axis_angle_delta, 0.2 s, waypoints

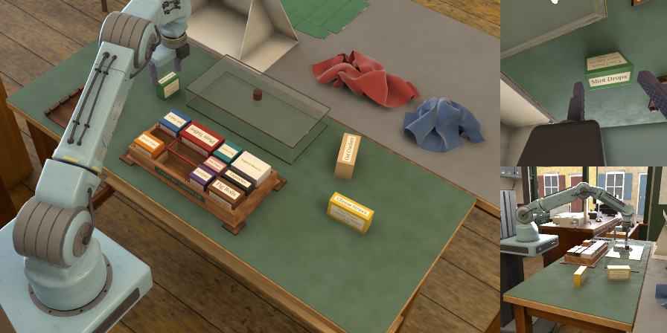R 682 263 72, 0 -1 -100, -99 10 0, 72. Base. Camera -266 -661 1219, 53 37 -76, 60 -80 3

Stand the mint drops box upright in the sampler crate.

position: -0.1 0.0 -1.6; rotation: 0.94 0.12 0.31 0.2
base: 0.0 0.0 0.0
